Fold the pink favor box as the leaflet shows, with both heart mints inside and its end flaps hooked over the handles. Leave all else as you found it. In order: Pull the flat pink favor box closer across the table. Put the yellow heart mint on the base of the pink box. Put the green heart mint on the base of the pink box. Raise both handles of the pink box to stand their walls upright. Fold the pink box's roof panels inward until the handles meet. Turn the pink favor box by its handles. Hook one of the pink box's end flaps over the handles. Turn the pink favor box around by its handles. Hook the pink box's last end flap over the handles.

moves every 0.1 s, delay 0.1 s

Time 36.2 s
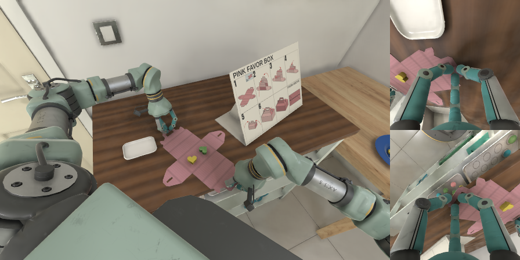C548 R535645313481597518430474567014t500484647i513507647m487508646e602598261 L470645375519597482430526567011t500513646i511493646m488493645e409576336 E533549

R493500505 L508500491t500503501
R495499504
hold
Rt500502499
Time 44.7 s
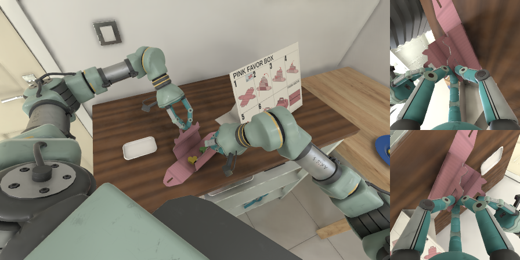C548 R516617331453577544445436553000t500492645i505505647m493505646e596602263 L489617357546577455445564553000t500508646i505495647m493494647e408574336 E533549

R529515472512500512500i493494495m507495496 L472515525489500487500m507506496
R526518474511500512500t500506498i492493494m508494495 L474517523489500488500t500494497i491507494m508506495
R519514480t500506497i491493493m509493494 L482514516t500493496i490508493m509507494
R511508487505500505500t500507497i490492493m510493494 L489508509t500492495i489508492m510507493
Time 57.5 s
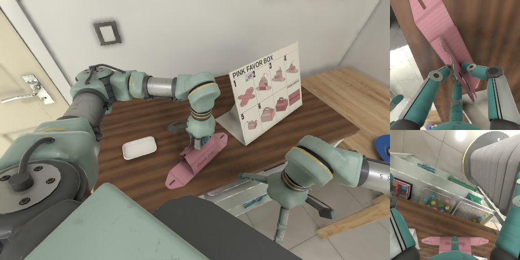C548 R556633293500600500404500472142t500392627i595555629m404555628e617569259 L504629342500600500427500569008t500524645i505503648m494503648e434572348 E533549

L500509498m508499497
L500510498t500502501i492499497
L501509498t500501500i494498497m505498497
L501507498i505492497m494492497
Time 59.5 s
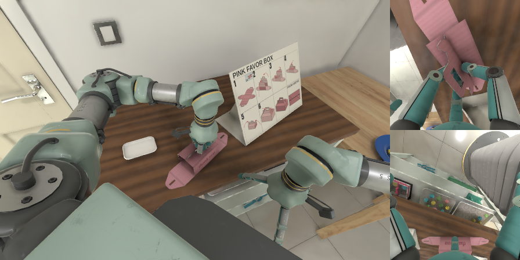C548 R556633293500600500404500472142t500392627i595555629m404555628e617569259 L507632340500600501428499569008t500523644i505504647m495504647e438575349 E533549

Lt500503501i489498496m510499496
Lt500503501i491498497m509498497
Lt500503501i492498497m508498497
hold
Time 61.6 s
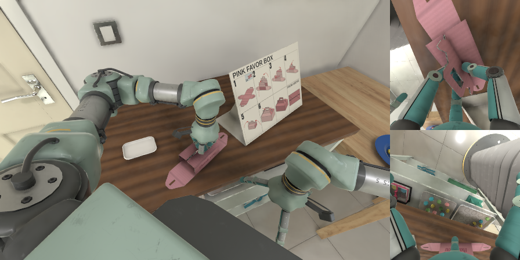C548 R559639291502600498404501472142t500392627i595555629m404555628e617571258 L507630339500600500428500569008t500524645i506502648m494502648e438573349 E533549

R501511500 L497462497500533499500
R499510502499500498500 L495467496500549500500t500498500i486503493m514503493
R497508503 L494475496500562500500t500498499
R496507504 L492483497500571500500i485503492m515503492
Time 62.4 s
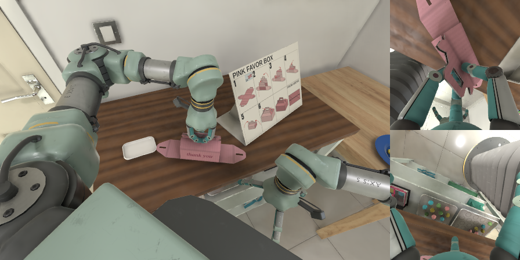C548 R558644293505600495404504472142t500392627i595555629m404555628e614574261 L504616338500600500531500595007t500522645i505503648m495503648e435557350 E533549

L497498501500540500500t500496499i481505489m518505489
Lt500496498i480505488m520506488
Lt500495498i479505487m520506487
Lt500495498i479506487m522506487
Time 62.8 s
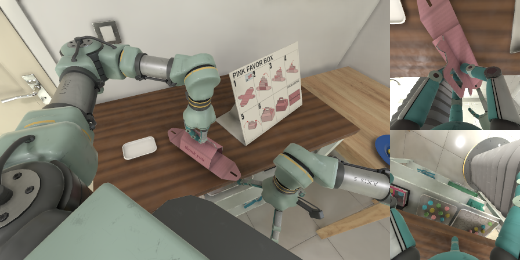C548 R558644293505600495404504472142t500392627i595555629m404555628e614574261 L503616339500600500568500574006t500520644i505504648m495504648e434555350 E533549

Lt500495498i478506486m523506486
Lt500494498i477507485m523507485
R499499499 L500499498t500493497i476507484m524507484
R494499500 L500504498t500492497i475507483m525508483
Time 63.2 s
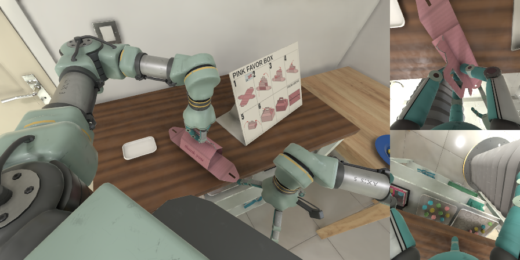C548 R558644293505600495404504472142t500392627i595555629m404555628e614574261 L503616339500600500569500573005t500519644i505504647m495504648e434555350 E533549

R488499501 L500509498t500492496i474508482m526508482
R486499502 L500517498t500491496i473509481m527509481
R488498504 L500523499t500490495i472509479m528509479
R491496504 L500527499i471510478m529510478
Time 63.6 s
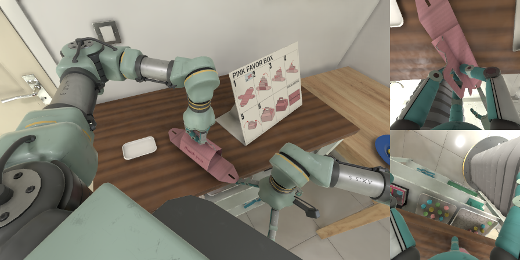C548 R555644294505600495404504472142t500392627i595555629m404555628e612575264 L503619339500600500568500573005t500518644i505504647m495504647e434557350 E533549

R494491504 L500529498t500489494i470510477m530510477
R494485505 L501527498498500501500t500488494i469510476m530511476
R492479507 L501524498496500504500m531511475
R488475512 L501518499493500506500
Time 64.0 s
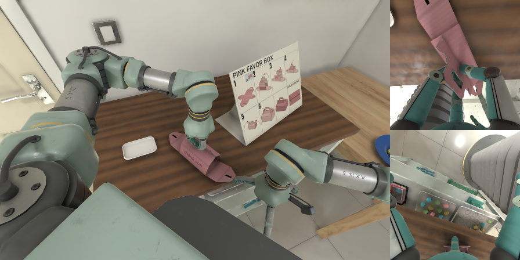C548 R553642296505600495404504472142t500392627i595555629m404555628e610573266 L503628339499600499569502573005t500518643i505504647m495504647e435562350 E533549

R486472517 L501514499491500508500
R484473524 L501509499490500510500
R482477528 L501505500489500510500i469510476
R480482530 L501502500489500510500
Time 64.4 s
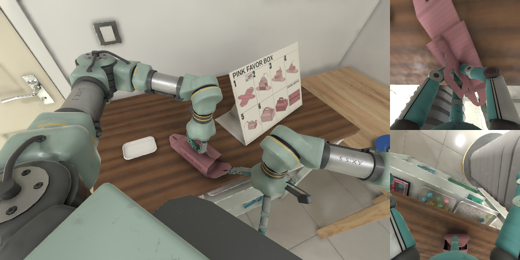C548 R548634302505600495404504472142t500392627i595555629m404555628e605568272 L503632339491599490568513572005t500518643i505505647m495505647e440563351 E533549

R479488528 L501500500490500509500
R482492522 L501499499493500507500
R487495515
hold
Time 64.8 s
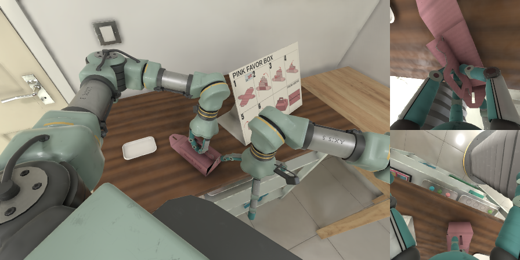C548 R542631310505600495404504472142t500392627i595555629m404555628e598565277 L503632339483597481566526570004t500517643i505504647m495504647e444563352 E533549

hold
hold
hold
R499499499 L500500498499500501500
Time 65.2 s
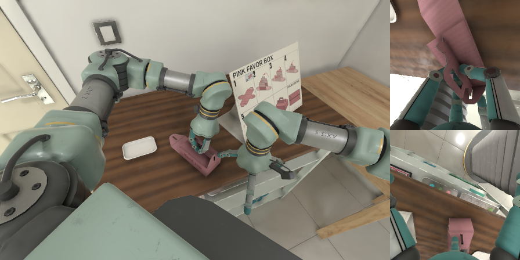C548 R541630311505600495404504472142t500392627i595555629m404555629e598565278 L503632339482596480566527570004t500517643i505504647m495504647e445562352 E533549

R498499498 L499500498497500503500
R496499498501500501500 L499500498495500505500
R495499499
R494499501m500501500
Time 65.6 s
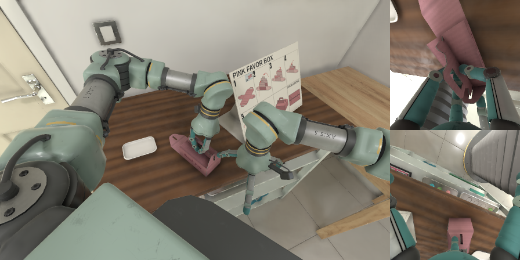C548 R540631311505600496404503472142t500392627i595555629m404555629e597565278 L503632339479595477565531569004t500517642i505504647m495504647e447562352 E533549

R494499503 L499500497498500502500
R494499504
R494500504
R494501505m497502497
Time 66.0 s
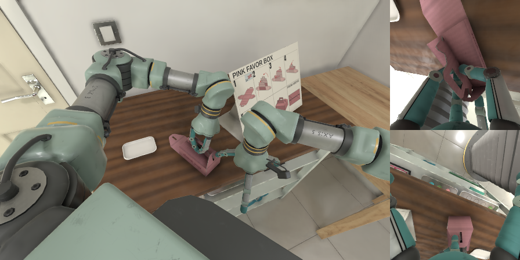C548 R539630313504600496404503472142t500392627i595555629m408553632e596566279 L503632339477594476564533569004t500517642i505504647m495504647e447562352 E533549

R501499498m496503495 L500499499500500500500
R502499497m494504494
Rm492504492
R501498498m493504493
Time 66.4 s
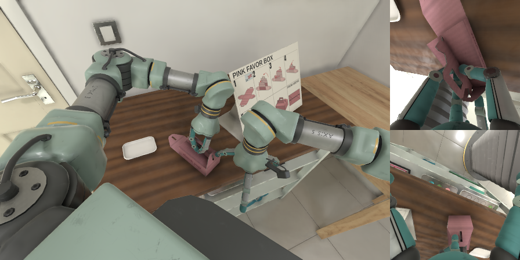C548 R539630313504600496404503472142t500392627i595555629m407554631e597566278 L503632339478594476564533569004t500517642i505504647m495504647e447562352 E533549

Rm494504493
Rm494504493
R500498498m494504493
R501498497500500499500m494504493
R502498496m494504493 L500499497501500499500
R502499496 L499499496503500498500
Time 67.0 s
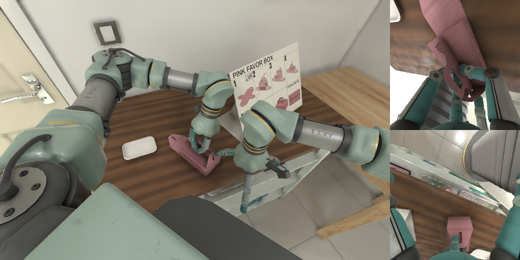C548 R539630312505600496404503472142t500392627i595555629m405555629e596565279 L503632339478594476564533569004t500517642i505504647m495504647e447562352 E533549

R502499496 L499499494504500496500
hold
R500499499m495503494
R498499501
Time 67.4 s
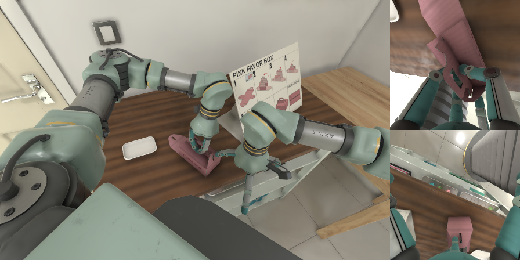C548 R540630311505600496404504472142t500392627i595555629m404556628e597565278 L503632338481596479565528570004t500517643i505504647m495504647e445562352 E533549

R496499503
R495500504
R494500504
R494501504
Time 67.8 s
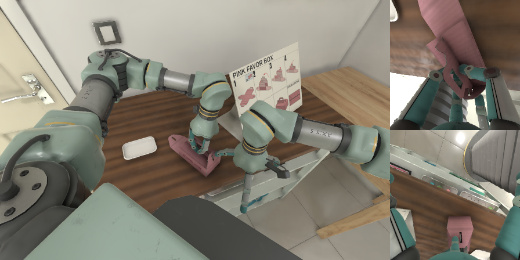C548 R539630313505600496404504472142t500392627i595555629m405555629e595565279 L503632338481596480565528570004t500517643i505504647m495504647e445563352 E533549

R494501504
R495502504
R495503503
R495504503
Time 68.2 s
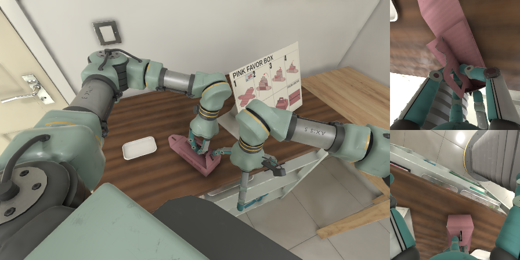C548 R537631314505600496404504472142t500392627i595555629m405555629e593566280 L503632338481596480565528570004t500517643i505504647m495504647e445563352 E533549

R496504503m494503493
R500499499 L500499499500500500500
Rm493503492
Rm492504492
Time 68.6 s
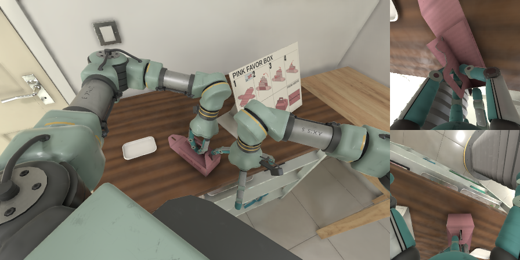C548 R536632315504600497404503472142t500392627i595555629m406555630e593566281 L502632339481596480565528571004t500517643i505504647m495504647e444563352 E533549

R501498498
Rm492504492
hold
Rm501500500
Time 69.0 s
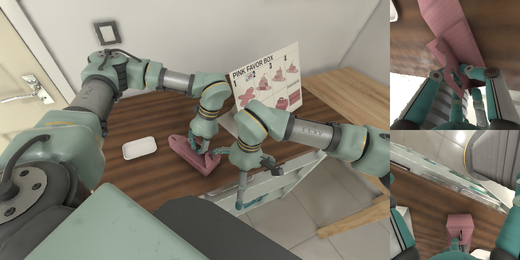C548 R536631315505600496404504472142t500392627i595555629m400558624e593566280 L503632338481596480565528570004t500517643i505504647m495504647e444563352 E533549

R506492492499500499500m504498505 L500497498
R514482482m505498505 L500495498
R525477468 L500488498500504500500
R535481455 L500477498500509500500
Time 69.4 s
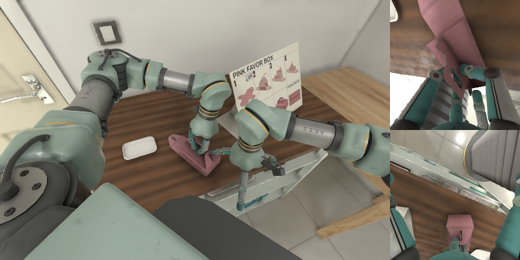C548 R538629312506600495404504472142t500392627i595555629m403556628e597563278 L503632338481596480565528570004t500517643i505504647m495504647e445562351 E533549

R542494447 L501470499500522500500
R545511442 L501467500500537500500
R541526448499500500500 L500471501500553500500
R533537459 L500478502500566500500
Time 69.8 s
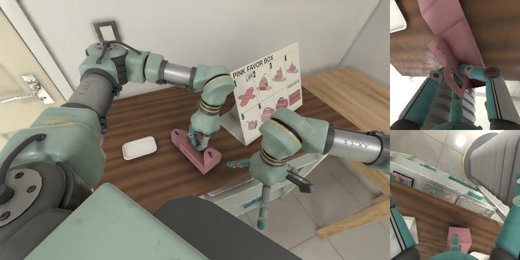C548 R551628297506600495404504472142t500392627i595555629m408553633e611564267 L502624339477596485580527553004t500517643i505504647m495504647e447554352 E533549

R521540474 L499486502500575500500
R510539487 L500492503500580501500
R501531497 L501496503501583501500
R496521502 L502497502500583501500
